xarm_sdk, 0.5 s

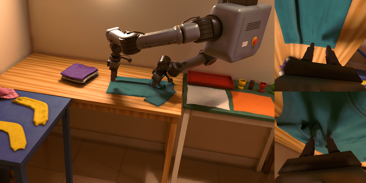R 381 146 833, 39 -17 -91, -18 95 -25, 41. L 528 381 880, 6 0 -100, -67 74 -4, 40. Base. Camera -715 1319 1628, 65 -60 -47, -65 -76 7
right.set_servo_cartesian([380.6, 145.5, 833.1, -164.3, 19.8, -164.1])
right.set_gripper_position(366)
left.set_servo_cartesian([528.5, 381.0, 880.3, -177.7, 2.7, -137.5])
left.set_gripper_position(363)
base.move(0.0, 0.0, 0.0)

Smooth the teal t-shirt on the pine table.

right.set_servo_cartesian([380.6, 145.6, 832.9, -164.3, 19.8, -164.1])
left.set_servo_cartesian([504.6, 402.5, 881.0, -179.9, 2.6, -137.6])
base.move(-0.1, 0.0, 0.0)
